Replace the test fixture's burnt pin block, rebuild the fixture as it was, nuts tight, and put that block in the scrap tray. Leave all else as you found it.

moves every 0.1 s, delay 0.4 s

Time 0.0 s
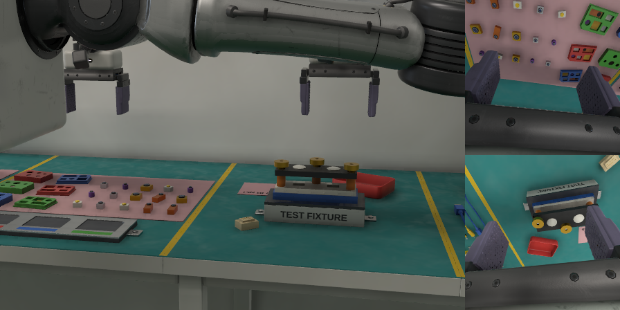C512 R541540503500600500402500518094e558507424 L435545542500600500402500518094e354507548

hold
R500498500 L500498500
R500492500e500492500 L500492500e500492500
R500484500e500484500 L500484500e500483500
R500477500e500478500 L500477500e500478500
R500473500e500475500 L500473500e500477500
R500475500e500475500 L500475500e500476500
R500478500e500477500 L500478500e500477500
R500478500e500478500 L500478500e500478500
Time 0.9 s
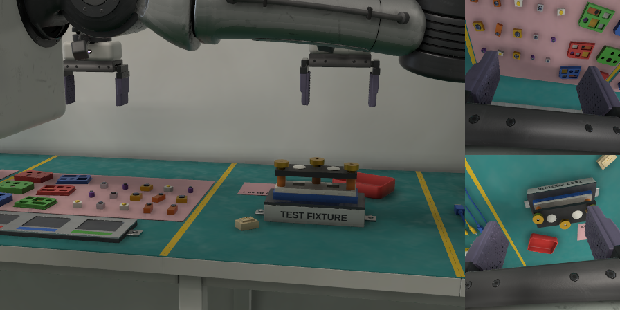C512 R541533503500600500402500518094e558501424 L435538542500600500402500518094e354500548

R500478500e500478500 L500478500e500479500
R500480500e500480500 L500480500e500480500
R500483500e500482500 L500483500e500481500
R500489500e499487500 L500489500e500485500
hold
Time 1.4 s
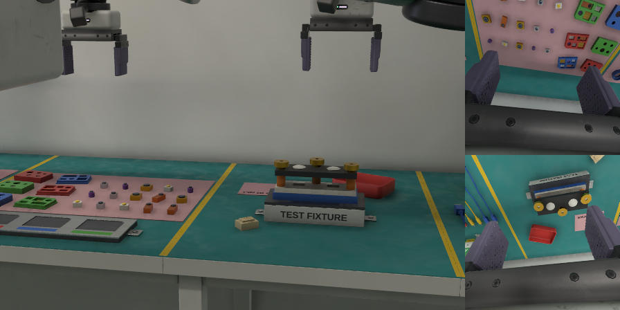C512 R541521503500600500402500518094e558490424 L435526542500600500402500518094e354490548

hold
hold
hold
hold
B500498500
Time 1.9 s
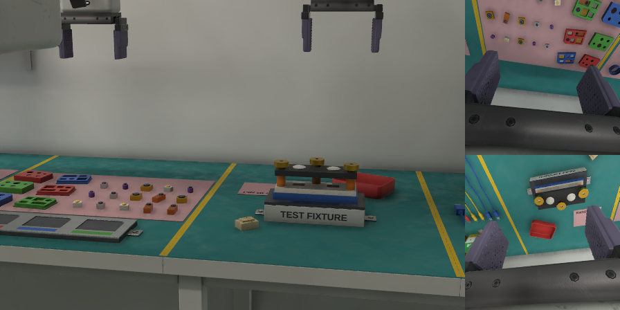C512 R541515503500600500402500518094e558482424 L435520542500600500402500518094e354481548

B500490500
B500477500
B500463500
B500452501
B500444501
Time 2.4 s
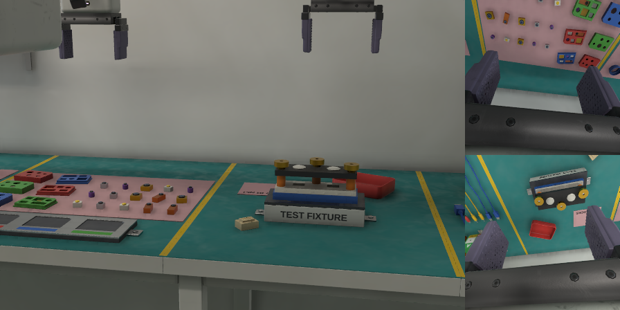C512 R542515503500600500402500518094e558483424 L435520542500600500402500518094e354482548

B500441500
B500441500
B500446501
B500454501
B500465500
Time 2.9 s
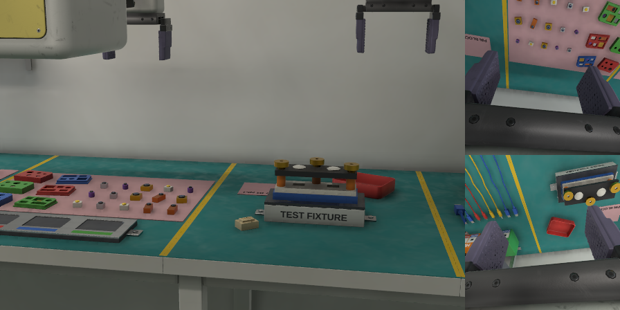C512 R568515498500600500402500518094e585483419 L462520537500600500402500518094e381482543

B500479500
B500492500
hold
hold
hold
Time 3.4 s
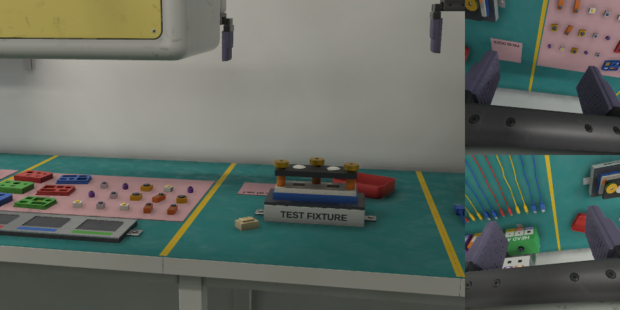C512 R591514494500600500402500518094e606483415 L484520533500600500402500518094e401482539

hold
hold
hold
hold
R500501500500501500500
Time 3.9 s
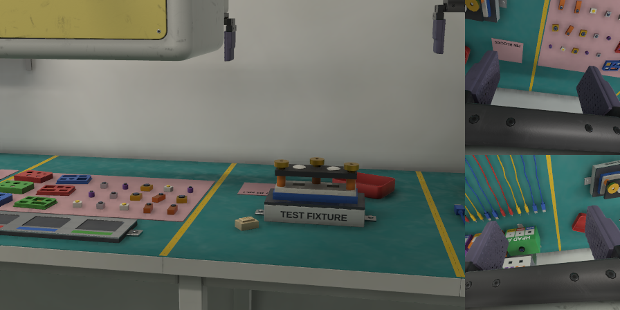C512 R591515494500600500402500518094e608483415 L484520533500600500402500518094e403482539

R499503501500502501500
R497505502500505501500
R496508503500507501500
R495511505500509502500
R493513506500512503500
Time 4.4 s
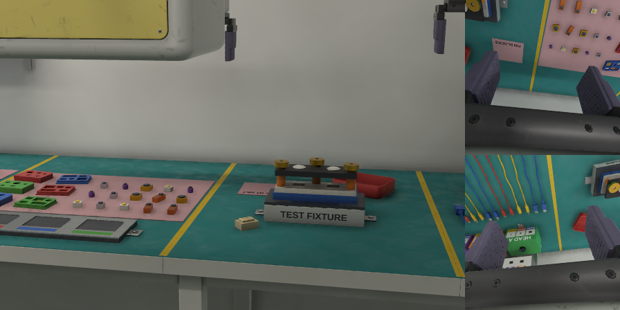C512 R591515494500600500402500519094e608483415 L485520533500600500402500518094e403482538

R491514507500514503500e499510506
R489516508500515503500e499508508
R487518510500517503500e499508509
R484519512499518503500e499510511
R482519513499518503500e498510514
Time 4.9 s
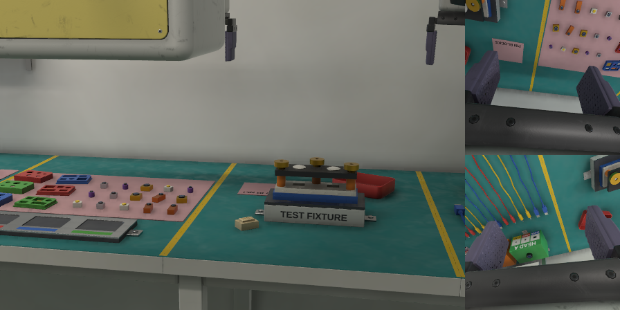C512 R588520496496600500407496536094e608486417 L485520533500600500402500518094e403482538

R481520513499519503500e498509514
R479520514498520503500e498508517
R477519514498520503500e497508520
R477518515498520502500e497506520
R477518515497520501500e497504522
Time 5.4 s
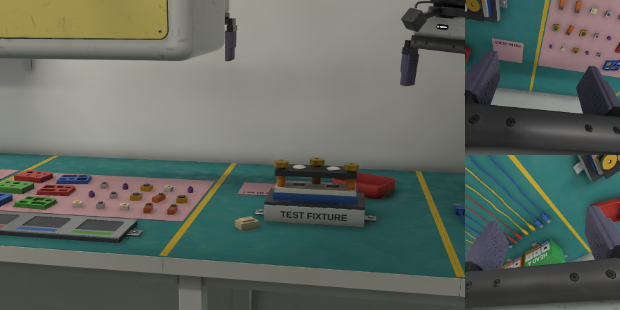C512 R580531502491600501424492564094e607491423 L484520533500600500402500518094e403482538

R476516514497520501500e497502523
R476515513497520500500e497500523
R479514512497519499500e497497523
R481512511498518498500e497495522
R483511510498517498500e497493521
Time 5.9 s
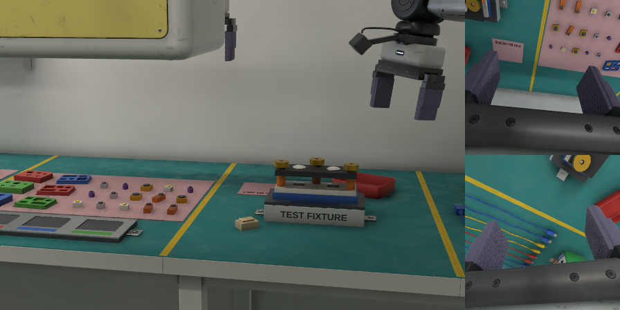C512 R566542511487599500458494590094e605495436 L484520533500600500402500518094e403482538

R485510509498517498500e496493521
R487509508499516497500e497492518
R490508506499515497500e497490517
R492506505499513497500e497491515
R495505505500512497500e497491513
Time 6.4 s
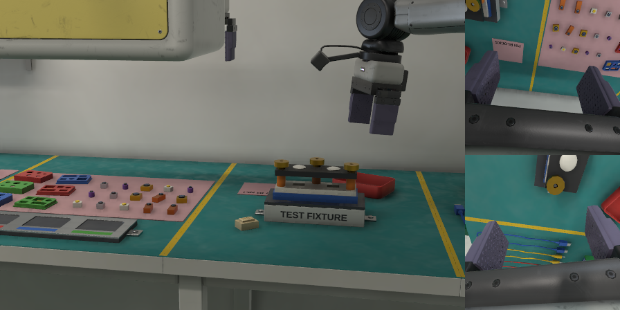C512 R556548517490600499487499599094e604494446 L484520533500600500402500518094e403482538

R496504504500510497500e498491511
R498503503500508497500e498494509
R499502502500507497500e498494508
R499502501500505498500
R500501501500503499500
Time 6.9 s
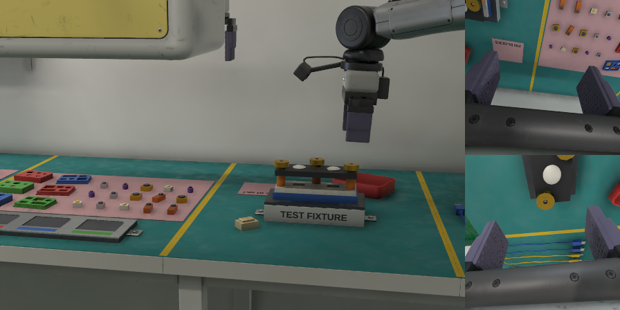C512 R551552520497600500515500599094e601488457 L484520533500600500402500518094e403482538

R500501500
hold
hold
R500501500500500500460
R500506500500500500460
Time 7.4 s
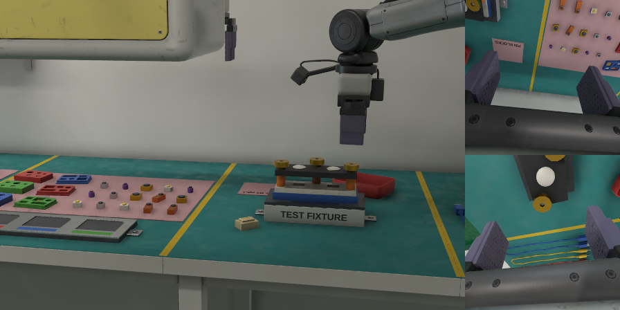C512 R551553521500600500524500597094e601486459 L484520533500600500402500518094e403482538

R500512500500501500460e499501502
R500520500
R500524500500501500460
R500523499500500500460
R500517500500500500464
R500511500
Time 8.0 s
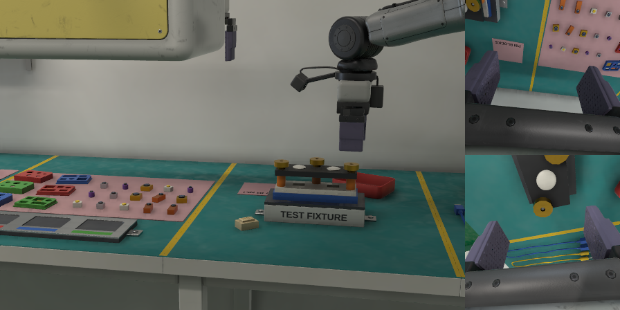C512 R551558521500600500524500597082e600488460 L485520533500600500402500518094e403481538

R500506500
hold
hold
hold
L499500500
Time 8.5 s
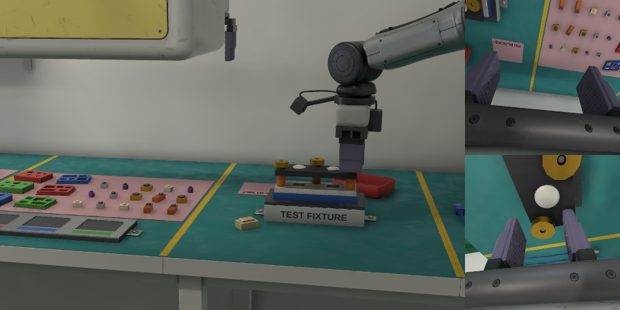C512 R551567521500600500525500597038e599492461 L484520533500600500402500518094e403482538

R500500501500500500478
L497500501
L496500501
L494500501
R500500500500496500500 L493500501
R500500500500475500500 L491500502
R500500500500453500500e501493502 L491500502
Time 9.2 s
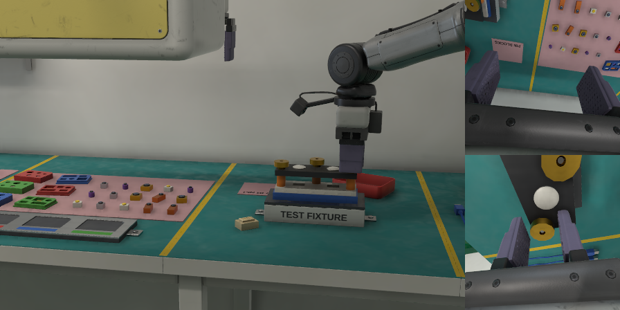C512 R551567521500600500525500597032e599492461 L484520533500600500402500518094e403482539

R500500500500444500500 L490500502
R500500500500441501500 L488500502
R500500500500441501500 L487500502
R500500500500442500500e500494503 L486500502
R500500500500441500500 L486500502
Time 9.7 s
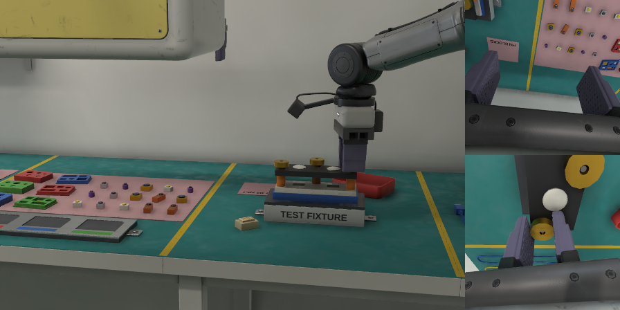C512 R551567521500600500489500599025e599491462 L480520534500600500402500518094e398482539

R500500500500441500500e500493503 L486500503
R500500500500442500500 L486500503
R500500500500441500500 L485500503
R500500500500441501500e500493503 L484500503
R501500500500442501500 L485500503
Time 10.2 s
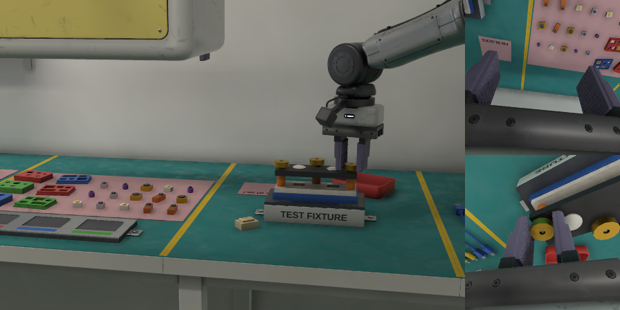C512 R551567521500600500403500523025e599487464 L472520535500600500402500518094e390482538

R501500500500442500500 L485500503
R501500500500442500500e500494502 L486500503
R501500500500442500500 L486500502
R501500500500441500500 L487500502
R501500500500441500500e500494502 L487500502
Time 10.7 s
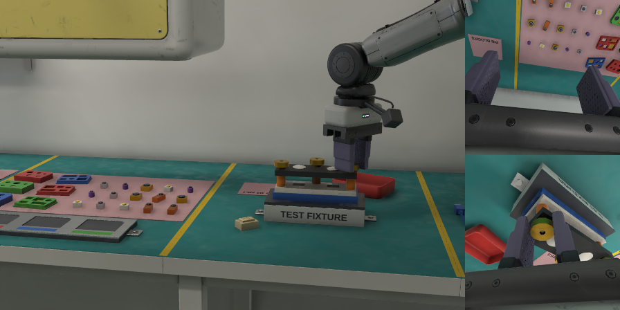C512 R551567521500600500436500423025e599484465 L463520537500600500402500518094e381482537

R501500500500442500500 L489500502
R501500500500442500500 L490500502
R501500500500441500500e498493505 L491500502
R500500500500441500500 L491500502
R500500500500441500500 L492500502
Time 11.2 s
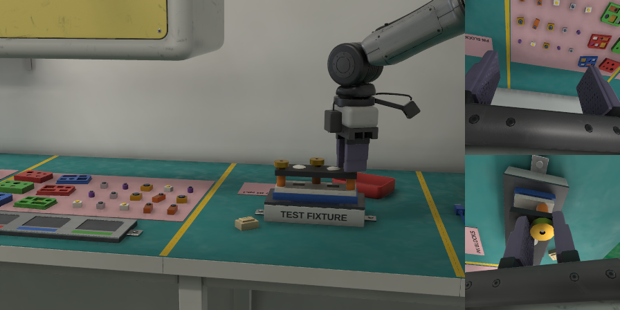C512 R551567521500600500531500405025e598482466 L456520538500600500402500518094e375482535

R500500500500442500500 L494500501
R500500500500446500511e499494503 L496500501
R500500500500466500500 L497500501
R500500500500488500500 L498500500
hold
